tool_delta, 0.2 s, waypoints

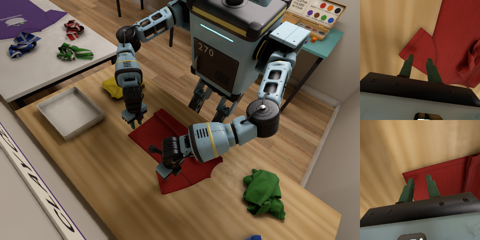R -143 785 583, 0 100 1, 68 -1 73, 30. L 30 776 328, 0 100 2, 69 -1 73, 32. Base. Camera 844, 8 78 62, 100 -10 0

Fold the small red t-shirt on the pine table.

R499464533501500500500 L498461539501500500500 B499500500
